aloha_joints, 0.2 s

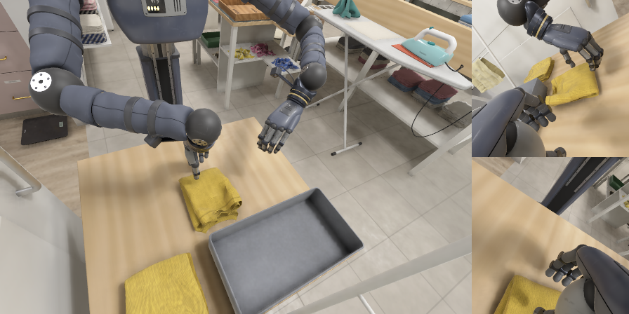R joints 61 14 -71 74 81 -102 -114, 493 -53 870, 23 -4 -97, -96 15 -24, 46, tips 15 16 124, 21 77 125, 4 77 125, -13 78 121, -28 79 109. L joints 44 56 -55 103 91 -46 -36, 517 170 922, 9 -19 -98, -42 88 -21, 39, tips 15 -20 124, 21 -73 125, 4 -74 125, -13 -74 121, -28 -76 109. Torso joints 736. Base. Camera 849 -160 1389, -52 36 -77, 44 89 12
[0.764, 0.970, -0.963, 1.791, 1.595, -0.810, -0.621, 0.40, 0.015, -0.020, 0.124, 0.021, -0.073, 0.125, 0.004, -0.074, 0.125, -0.013, -0.074, 0.121, -0.028, -0.076, 0.109, 1.057, 0.249, -1.233, 1.294, 1.410, -1.788, -1.992, 0.48, 0.015, 0.016, 0.124, 0.021, 0.077, 0.125, 0.004, 0.077, 0.125, -0.013, 0.078, 0.121, -0.028, 0.079, 0.109, 0.736, 0.000, 0.000, 0.000]

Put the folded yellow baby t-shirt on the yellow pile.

[0.739, 0.973, -0.933, 1.760, 1.714, -0.834, -0.780, 0.41, 0.015, -0.020, 0.124, 0.021, -0.074, 0.125, 0.004, -0.074, 0.125, -0.013, -0.074, 0.121, -0.028, -0.076, 0.109, 1.065, 0.228, -1.272, 1.278, 1.403, -1.791, -2.094, 0.48, 0.015, 0.016, 0.124, 0.021, 0.077, 0.125, 0.004, 0.077, 0.125, -0.013, 0.078, 0.121, -0.028, 0.080, 0.109, 0.736, 0.000, 0.000, 0.000]
